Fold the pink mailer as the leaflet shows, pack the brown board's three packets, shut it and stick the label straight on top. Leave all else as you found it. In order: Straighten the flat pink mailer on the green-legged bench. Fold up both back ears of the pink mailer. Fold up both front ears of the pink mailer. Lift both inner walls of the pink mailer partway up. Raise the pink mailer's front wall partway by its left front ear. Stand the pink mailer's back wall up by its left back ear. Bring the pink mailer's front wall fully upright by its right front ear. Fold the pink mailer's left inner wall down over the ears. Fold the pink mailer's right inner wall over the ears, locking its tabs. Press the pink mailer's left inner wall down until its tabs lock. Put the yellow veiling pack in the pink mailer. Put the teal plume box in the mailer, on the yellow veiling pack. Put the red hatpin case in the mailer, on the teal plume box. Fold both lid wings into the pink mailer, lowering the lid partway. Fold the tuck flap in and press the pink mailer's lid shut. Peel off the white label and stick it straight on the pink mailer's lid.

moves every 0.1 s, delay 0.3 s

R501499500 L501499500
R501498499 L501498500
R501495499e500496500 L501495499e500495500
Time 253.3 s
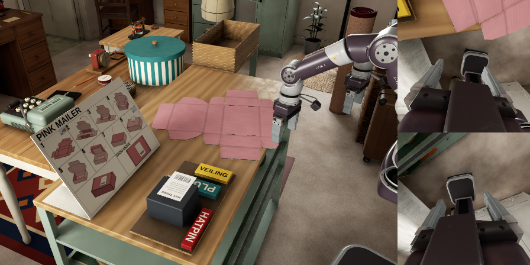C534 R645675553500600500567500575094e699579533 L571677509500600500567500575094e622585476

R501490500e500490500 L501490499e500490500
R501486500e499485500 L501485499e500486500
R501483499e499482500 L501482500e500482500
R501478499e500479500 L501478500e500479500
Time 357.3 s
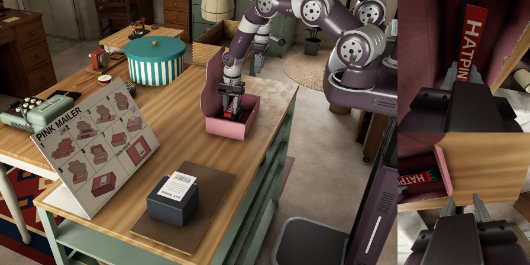C534 R564665618499600500535500594044e595546603 L531694571500600499593500463031e557577546

L501502499
hold
hold
R500499500500500500492 L501502499500500500510
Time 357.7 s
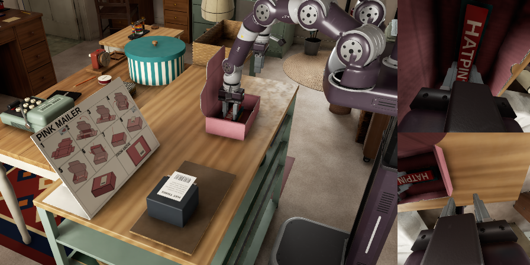C534 R564665617499600500535500594044e595546603 L531698571500600500593500463031e557580546

L501502499500500500509
R501499499 L501501499
hold
R499497499500495500500 L501491499
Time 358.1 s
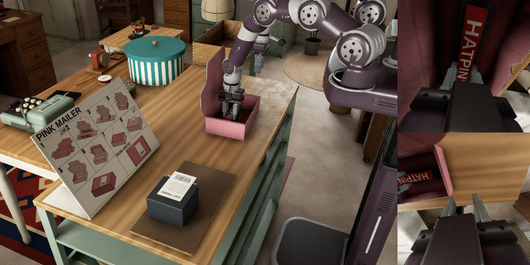C534 R564665618499600500535500594036e595546603 L531699571500600499593500463040e557581546

R494493499500487501500 L501478499
R489489499500478502500 L500463497
R486486499500471502500 L500451494501500500500
R484484499500467502500 L498446488502500499500
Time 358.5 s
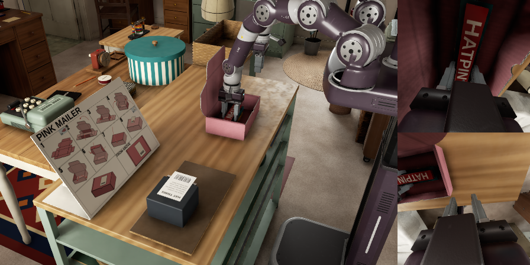C534 R563665618499600500533500594036e595546603 L531698571500600500593500463040e557580546

R483483500500465503500 L495447479503500499500
R482484500500464503500 L491450473504500499500
R480484500500465503500 L489452471505500499500
R477485501500465502500 L483455472504500499500
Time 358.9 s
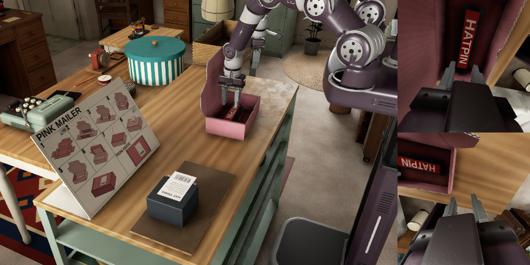C534 R556659618496600499487501599036e596543602 L530677568500600502593501463040e559558539

R475487503500465502500 L473459474503500499500
R469489506500465503500 L462469481502500499500
R462491508500465503500 L451481489
R463494508500471503500 L454490494500500500500
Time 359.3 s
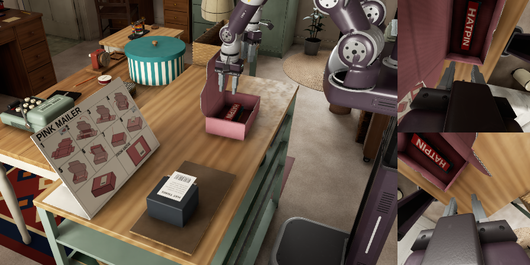C534 R548653618494600496444500583036e595544602 L525659558500600509593503463040e560546529

R473497506500480502500 L467495497
R487498503500489501500 L483497498
R497497501500495501500 L495498499
hold
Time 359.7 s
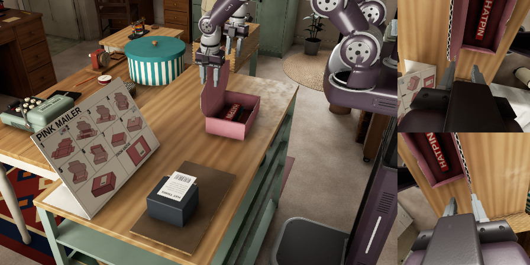C534 R532649622494599492410498544036e588552605 L504650553501599511593503463040e552548522

R501499500 L502499499
hold
R500500500
hold
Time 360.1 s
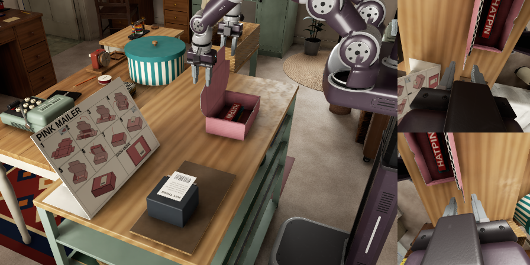C534 R530649622493599491407497537036e587553605 L502649552501599511593503463040e551549522

hold
hold
R503498498
L502499500
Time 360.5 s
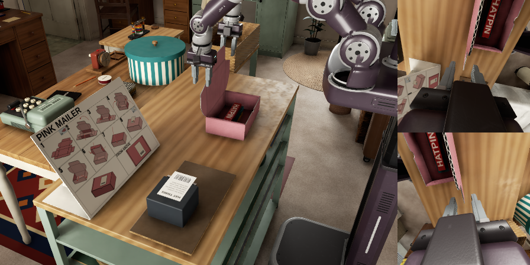C534 R529649622494599491407497537036e587553605 L501650552501599511593503463040e551549522

hold
R501499500
hold
R502500500501500501500 L502499499500500500496
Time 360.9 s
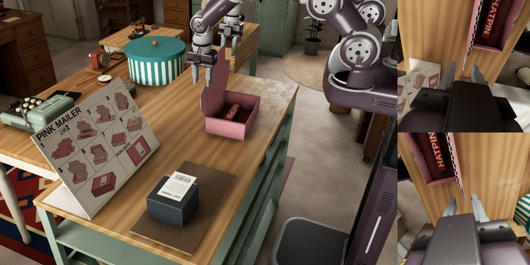C534 R530649622493599491407497537036e587553605 L502649552501599511593503463040e551549522

R504504499501499502500 L504503498501500501500
R505509498501499502500 L506509498501499502500
R505516498500499500500 L505516498500499500500
R502521499499499497500 L503521499499500497500
R500519500498500496500 L501519500498500496500
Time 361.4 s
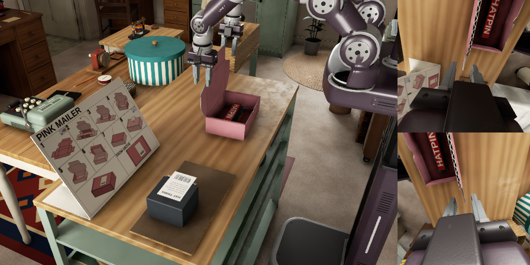C534 R530650622492599492407496537036e588552605 L502650552500599511593504463036e552549522

R500513500499500497500 L500512500499500497500
R502505500 L501505500
R503500499500500500500 L502500499500500500500
hold
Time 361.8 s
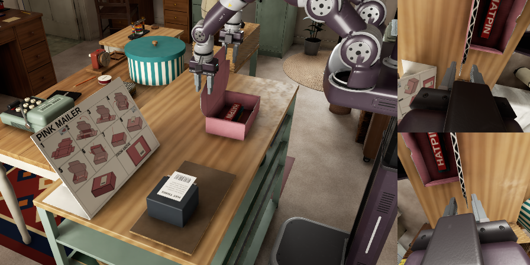C534 R531658622495599491407499536036e585558606 L503658552503599510593501464036e549554523

hold
R500499500
hold
R500499500
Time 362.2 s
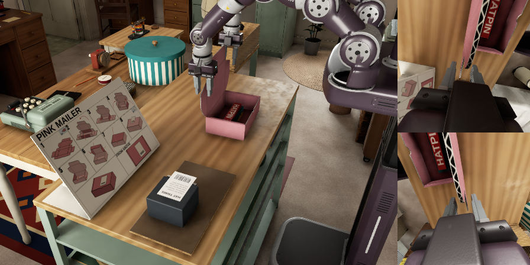C534 R531659622496599490407500536036e584559606 L503660552504599510593499463036e548556523

R500499500 L500499500
R500499500
hold
hold
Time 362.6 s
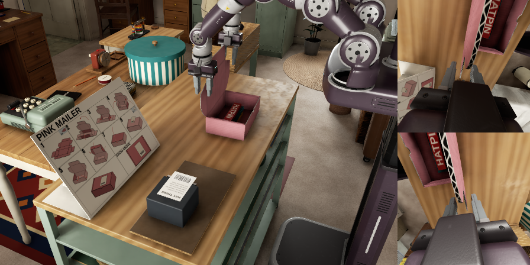C534 R531659622496599490407500536036e584560606 L503660552504599509593499463036e548556523

R501500499500500500464 L501500500500500500464
hold
hold
hold
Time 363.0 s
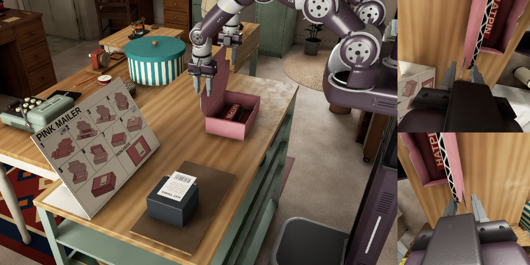C534 R530659622496599490407500536036e584560606 L503660552504599510593499463034e548556523

hold
R505499498500509502500 L505499498501492502500
R511499495501520504500 L511499496502480504500
R514499493501527505500 L516500495503473504500
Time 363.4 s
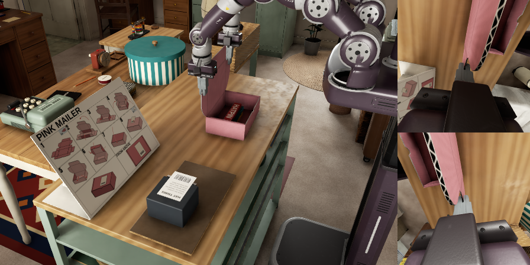C534 R530659622497599490407500536002e584560606 L503660552504599509593499463002e548556523

R514500492500528505500 L516500496503472504500
R513500491500528506500 L515501498504473503500
R512501490500528507500 L515502499504473504500
R510502490499527507500e505494495 L515502500505472504500e508489504
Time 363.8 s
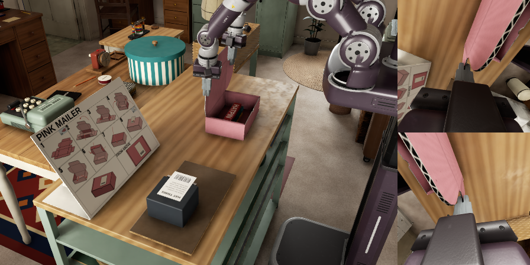C534 R534659620488599494422495562002e588553604 L507660551495599513600506492002e553550522

R508502490498527508500 L514503501506472504500
R507503490498527508500 L512503503507473504500
R505504489497526509500 L511504503507475504500
R503504490497523509500 L509504504507477504500
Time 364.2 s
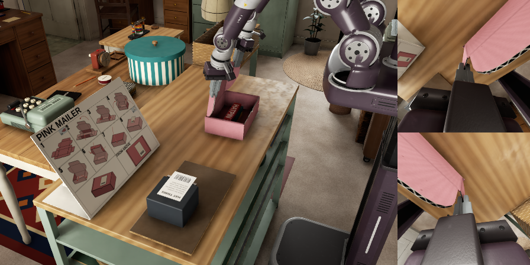C534 R538660617479598500449489586002e591549601 L512661550484598515595511529002e556546523

R503504491497521509500 L508504505508478503500e500500511
R502504490496520509500 L508505505508479503500e500502512
R502505490496520511500e510509492 L509506505509479504500e503506512
R502506490496520512500 L510507505510480505500
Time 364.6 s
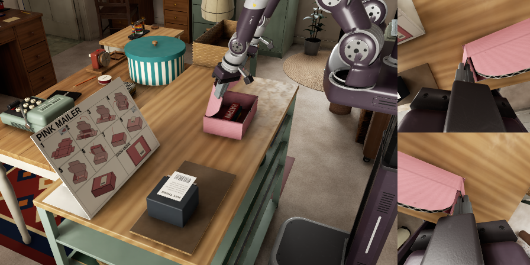C534 R541662613468594508487487598002e593547597 L516662551471594517576512563002e559544526

R501507489496519514500 L509508504511482506500
R502509491497516515500 L508509503511485508500
R504510493499512514500 L508511503510488509500
R505511494501507515500 L508512502509493511500
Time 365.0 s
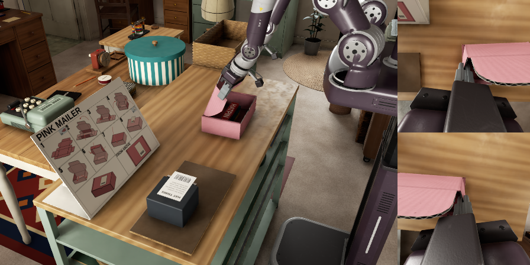C534 R542665609456588516523494597002e596551592 L520665554456588519549506587002e561547532

R505513495503503516500 L507514500508497513500
R504515495504501516500 L506516499507499514500
R504516496505500516500 L506517499507500516500
R506518496507499517500 L507518499507500517500
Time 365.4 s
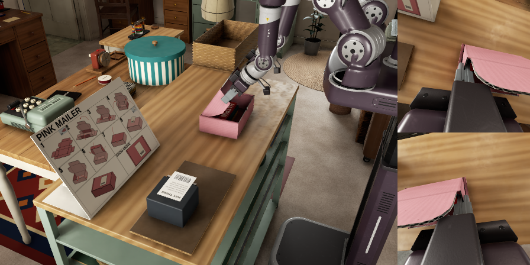C534 R544669607440576525539501592002e596560589 L523670554440576523534499594002e562558539

R507518495507499517500 L507519499506501517500
R506513496505499512500 L506513499504501512500
hold
L502501500
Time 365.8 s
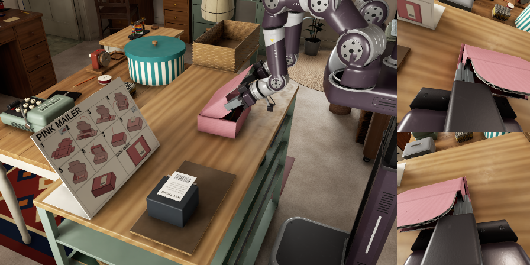C534 R545676606425559530539503592002e594572587 L525676553425559528533497594002e562573544

L501500501500501500500
R500500498
hold
hold
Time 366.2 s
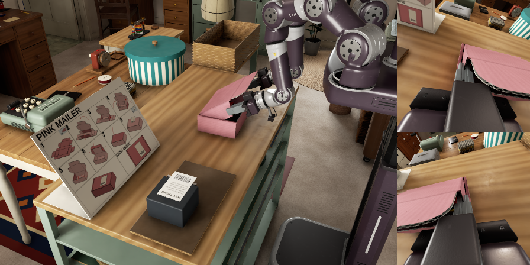C534 R547679605419549532539503592002e594581586 L526679553419550531534497594002e564583547

R500500498500499500514
hold
hold
hold
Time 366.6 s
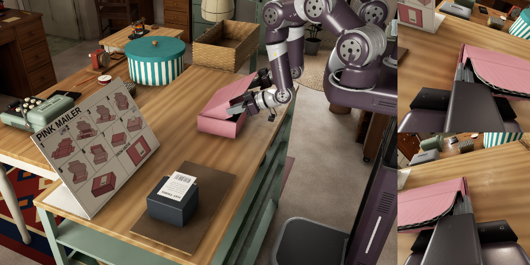C534 R547679605419549533539503592002e594581586 L526679553419550531534497594002e564583547

hold
R510493497
R524485493
R530483511
R528486539501499499500
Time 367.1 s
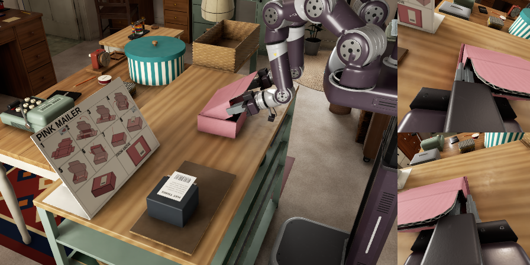C534 R548678605419549532538503592016e594580586 L526679553419550531535497594002e564583547

R512489550504498494500
R492489545508496487500
R476489532510493483500
R470489519510490482500
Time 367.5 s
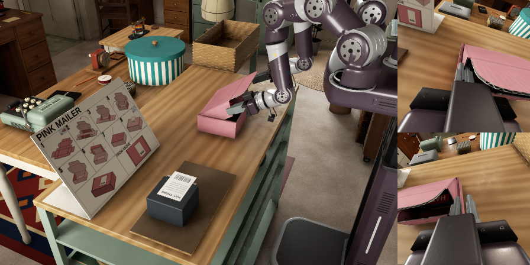C534 R558673614420551531537502593016e599576594 L526679553419550532535497594002e564583547

R467489513510487481500
R466490510509485481500
R465493503509483482500
R462496495509480482500
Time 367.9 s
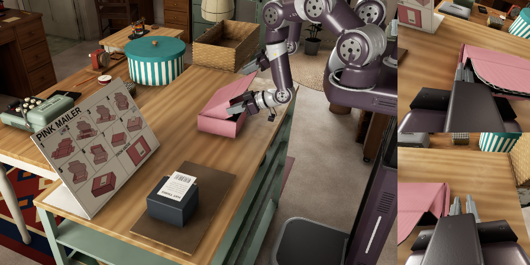C534 R548669626430565530523481595016e600564603 L527679553419550532535497594002e564583547

R458501480508477481500
R456507465507473480500
R455511454508471480500
R456513451508470482500
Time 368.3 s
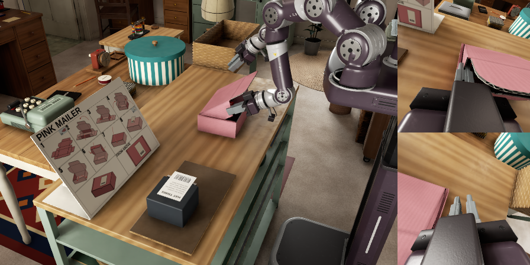C534 R529667625444581520483465592016e593560601 L527679553419550531535497594002e564583547

R458519450508470483500
R460526453508471485500
R470539464508473487500
R481554476508476489500
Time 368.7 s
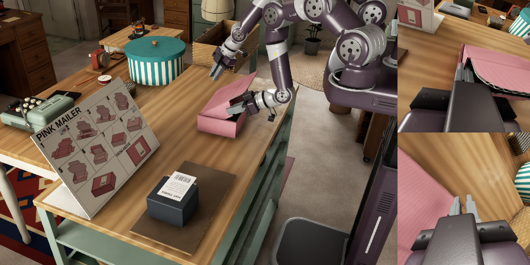C534 R511672608460591510442466574016e583567594 L527679553419550531535497594002e564583547

R492552487506482493500
R498538493504489498500
R500519498502495501500
hold
